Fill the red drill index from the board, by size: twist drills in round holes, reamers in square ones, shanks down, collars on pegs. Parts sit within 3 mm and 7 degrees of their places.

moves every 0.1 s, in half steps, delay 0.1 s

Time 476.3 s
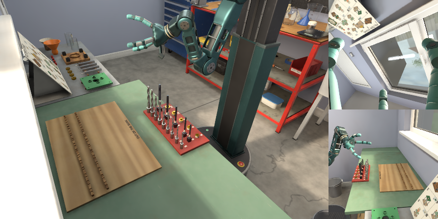C536 R466577482401513491495421440148t500415652i573542652m427542653e551611496

R540570460577432463500
R548572475577432463500
R553574488577432463500
R560572504577432463500
R564568518577430463500
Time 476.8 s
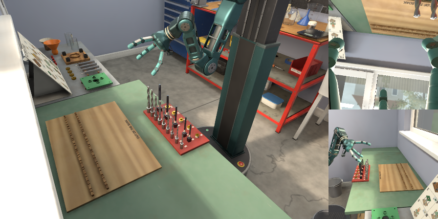C536 R478597473431562463528476407148t500415652i573542652m427542653e553612497

R566560533577430463500
R564552545575430462500
R562542556575430462500
R559538564570430462500
R560546562558438463500
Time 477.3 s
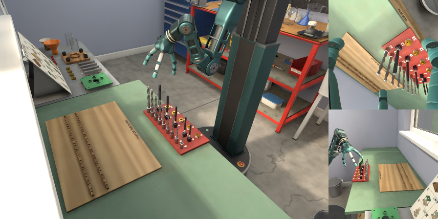C536 R496614483476597490580514441148t500415652i573542652m427542653e556613499

R559562557544452467500
R548584536523472480500
R534596516
R520584504496500502500
R511562499493500505500
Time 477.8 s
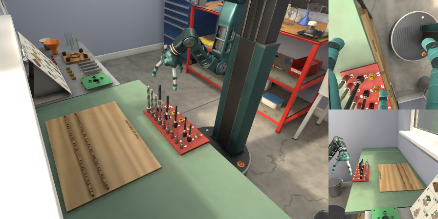C536 R509632495497598518597507477148t500415652i573542652m427542653e572617509

R504534498
hold
hold
hold
hold
R497526500
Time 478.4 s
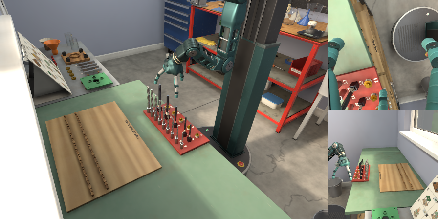C536 R511641495495599515597508477148t500415652i573542652m427542653e579617514

R497552500
R499556502
R498546499
R500536500
R500528500
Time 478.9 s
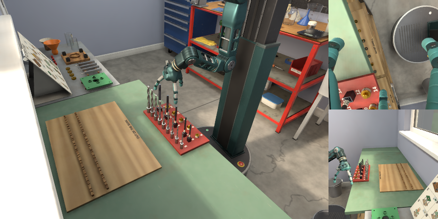C536 R510651495495599515597508477148t500415652i573542652m427542653e582617516

R500518500
R500510500
R500506500
hold
hold
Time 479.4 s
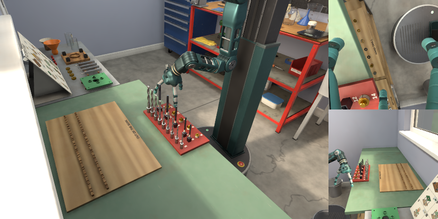C536 R510656495495599515597508477148t500415652i573542652m427542653e584617517

hold
R498500499
R495500496
R494498498
R494498498
R495500496
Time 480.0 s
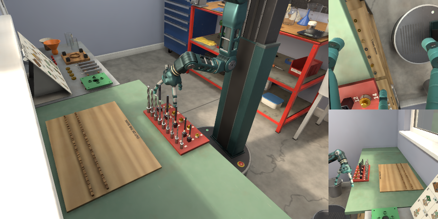C536 R509656495495599515597508477148t500415652i573542652m427542653e583617517

R494500495
R490500494
R484500491
R478500486
R470500482m499501499
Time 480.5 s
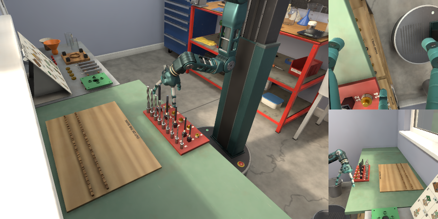C536 R508656493496599515597507479148t500415652i573542652m428541653e581617515

R464500477
R457500473m496502498
R448500471m494503497
R445500469m492504497
R444500467m490506496
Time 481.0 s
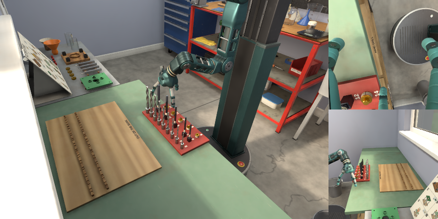C536 R506656491499599516599504486147t500416652i573542652m433539655e577617513

R444500467m488507495
R448500468m486508494
Rm484509493
R475500483m482510492
R494500495m481511491
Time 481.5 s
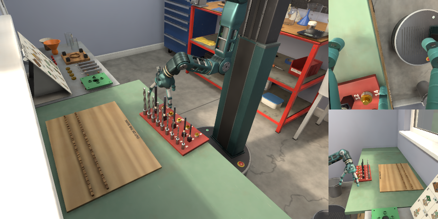C536 R502656490498599516599504487146t500416652i573542652m435537655e573617510

R500498497m480512491
R500492497m479512490
R498476496m481511490
R497460492
R494444492
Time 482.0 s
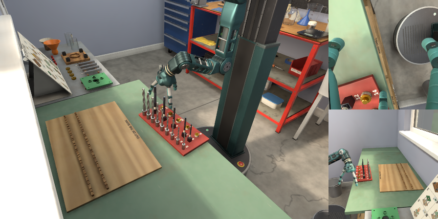C536 R503653490496599516598507480148t500416652i573542652m422545650e576617512

R497440497m503498501
R499460502m511494506
R502484501m512493507
R502498501m508495505
hold
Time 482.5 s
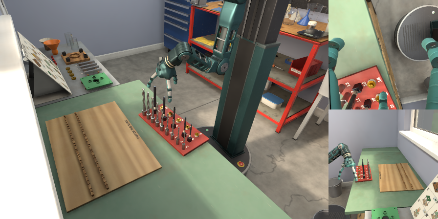C536 R502643490495599515597508477148t500415652i573542652m424544651e572617509

hold
hold
hold
hold
hold
R489480485500496503500
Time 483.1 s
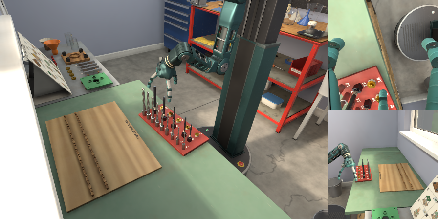C536 R502643490495599515597508477148t500416652i573542652m427542653e572617509

R479456466501492508500
R471432445500488513500
R471416433500484516500
R477402422498482517500
R485398416497482519500
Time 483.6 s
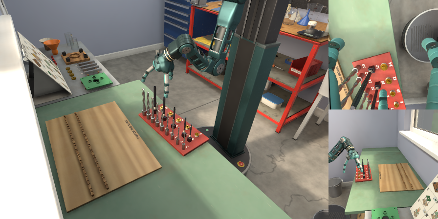C536 R496628477484598514598518487148t500416652i573542652m427542653e564615502

R496398412494482519500
R508400414491482516500
R518412418490482515500
R526432424490484512500
R524472444492488509500
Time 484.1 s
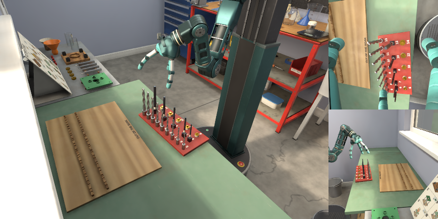C536 R497602454467594503594533501148t500416652i573542652m427542653e555609484

R519506466493492505500
R510516485
hold
hold
hold
